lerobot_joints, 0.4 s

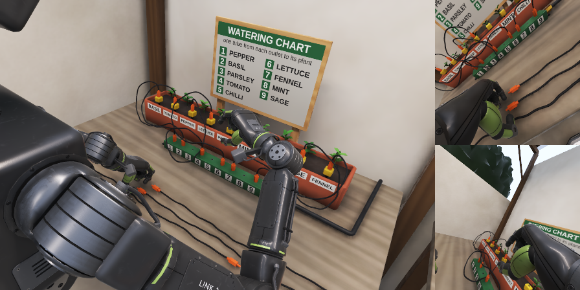R joints 30 33 -12 103 100 -57 -34, 506 -107 253, 21 74 -64, 41 53 74, 22, tips 15 21 124, 15 73 126, 7 43 75, -10 40 66, -21 39 60. L joints 45 39 -79 131 15 -93 81, 367 94 21, 0 0 -100, -100 3 0, 20, tips 17 -22 106, 17 -70 108, 6 -44 74, -10 -41 66, -21 -39 60. Torso joints 413. Base. Camera -79 -469 664, 70 45 -56, 58 -81 8
{"right_j1.pos": 30.5, "right_j2.pos": 32.8, "right_j3.pos": -11.9, "right_j4.pos": 103.0, "right_j5.pos": 100.2, "right_j6.pos": -56.7, "right_j7.pos": -33.8, "right_grip.pos": 23, "right_thumb_x.pos": 14.8, "right_thumb_y.pos": 21.2, "right_thumb_z.pos": 124.0, "right_index_x.pos": 15.2, "right_index_y.pos": 73.0, "right_index_z.pos": 125.7, "right_middle_x.pos": 6.5, "right_middle_y.pos": 43.3, "right_middle_z.pos": 74.7, "right_ring_x.pos": -9.9, "right_ring_y.pos": 40.4, "right_ring_z.pos": 66.0, "right_little_x.pos": -21.5, "right_little_y.pos": 39.2, "right_little_z.pos": 59.6, "left_j1.pos": 45.2, "left_j2.pos": 38.7, "left_j3.pos": -79.4, "left_j4.pos": 130.8, "left_j5.pos": 15.0, "left_j6.pos": -92.8, "left_j7.pos": 81.0, "left_grip.pos": 20, "left_thumb_x.pos": 17.0, "left_thumb_y.pos": -22.3, "left_thumb_z.pos": 106.3, "left_index_x.pos": 17.1, "left_index_y.pos": -70.3, "left_index_z.pos": 107.8, "left_middle_x.pos": 6.5, "left_middle_y.pos": -43.6, "left_middle_z.pos": 73.8, "left_ring_x.pos": -10.0, "left_ring_y.pos": -40.6, "left_ring_z.pos": 65.7, "left_little_x.pos": -20.9, "left_little_y.pos": -39.2, "left_little_z.pos": 59.6, "t1.pos": 413.1, "forward.pos": 0.0, "left.pos": 0.0, "turn_left.pos": 0.0}

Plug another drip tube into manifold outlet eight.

{"right_j1.pos": 30.5, "right_j2.pos": 32.8, "right_j3.pos": -11.9, "right_j4.pos": 103.1, "right_j5.pos": 100.2, "right_j6.pos": -56.7, "right_j7.pos": -33.8, "right_grip.pos": 23, "right_thumb_x.pos": 14.6, "right_thumb_y.pos": 21.0, "right_thumb_z.pos": 124.0, "right_index_x.pos": 14.8, "right_index_y.pos": 72.3, "right_index_z.pos": 124.8, "right_middle_x.pos": 6.5, "right_middle_y.pos": 43.3, "right_middle_z.pos": 74.8, "right_ring_x.pos": -9.9, "right_ring_y.pos": 40.6, "right_ring_z.pos": 65.8, "right_little_x.pos": -21.8, "right_little_y.pos": 39.1, "right_little_z.pos": 59.0, "left_j1.pos": 43.1, "left_j2.pos": 38.7, "left_j3.pos": -80.4, "left_j4.pos": 127.1, "left_j5.pos": 12.0, "left_j6.pos": -89.2, "left_j7.pos": 81.6, "left_grip.pos": 13, "left_thumb_x.pos": 17.3, "left_thumb_y.pos": -26.8, "left_thumb_z.pos": 106.3, "left_index_x.pos": 17.7, "left_index_y.pos": -62.1, "left_index_z.pos": 107.9, "left_middle_x.pos": 6.4, "left_middle_y.pos": -43.7, "left_middle_z.pos": 73.9, "left_ring_x.pos": -10.0, "left_ring_y.pos": -40.6, "left_ring_z.pos": 65.7, "left_little_x.pos": -20.6, "left_little_y.pos": -39.3, "left_little_z.pos": 59.7, "t1.pos": 413.0, "forward.pos": 0.0, "left.pos": 0.0, "turn_left.pos": 0.0}
